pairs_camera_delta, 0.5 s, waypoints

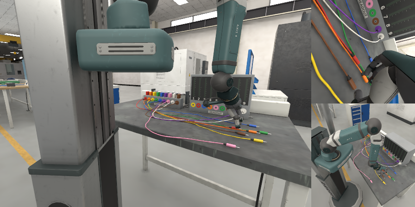R 365 101 624, 33 94 -5, 58 -16 80, 24, tips 16 19 107, 17 72 108, 6 43 74. Base. Camera 260, 0 -98 -20

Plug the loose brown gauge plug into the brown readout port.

position x=+0 y=+0 z=+0 rotation rx=+0.1 ry=-0.1 rz=-0.2 grip=-13 thumb thumb_x=+2 thumb_y=+7 thumb_z=-1 index index_x=+1 index_y=-7 index_z=+0 middle middle_x=+0 middle_y=+0 middle_z=+0 | base forward=+0 left=+0 turn_left=+0.0
